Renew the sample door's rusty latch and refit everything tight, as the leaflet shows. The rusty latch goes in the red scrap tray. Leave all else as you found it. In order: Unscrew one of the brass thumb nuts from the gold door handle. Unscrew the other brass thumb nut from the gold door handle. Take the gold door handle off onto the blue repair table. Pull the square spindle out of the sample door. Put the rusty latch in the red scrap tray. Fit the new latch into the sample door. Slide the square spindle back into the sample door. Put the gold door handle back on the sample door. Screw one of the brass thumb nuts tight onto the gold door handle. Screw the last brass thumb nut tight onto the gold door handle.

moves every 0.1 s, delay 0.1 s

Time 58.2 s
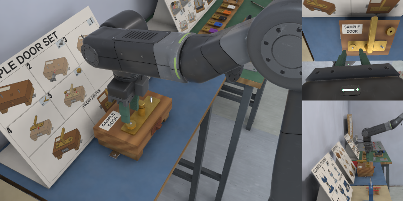C542 R492646392500600500541500591038e548549329

hold
hold
R501509500
R500518500500499501496
R500521500
R501517500
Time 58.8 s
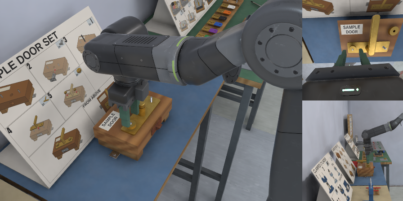C542 R492652392499600500541500591038e546550331

R502510500
hold
hold
R500499499501500500466
hold
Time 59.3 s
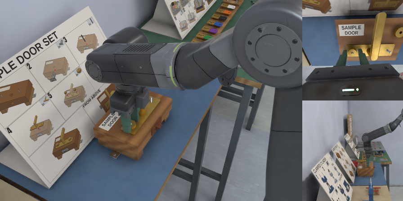C542 R492655392499600500541500591026e545551332

R500499500500500500500
hold
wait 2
R500499500500477500500
R500499500500454500500
R500499500500444500500
